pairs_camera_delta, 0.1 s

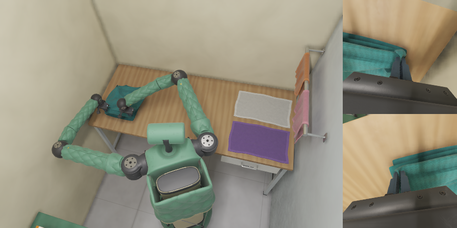R -357 5 2181, 14 41 90, -95 -19 23, 7. L -576 -34 2230, 13 41 90, -95 -19 23, 4. Base. Camera 2698, -10 -53 -84

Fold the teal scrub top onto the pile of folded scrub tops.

R: position x=+1 y=+0 z=-1 rotation rx=-0.1 ry=+0.1 rz=+0.0 grip=+39 | L: position x=-2 y=+0 z=+0 rotation rx=+0.0 ry=+0.1 rz=+0.0 grip=+10 | base forward=+0 left=+0 turn_left=+0.0
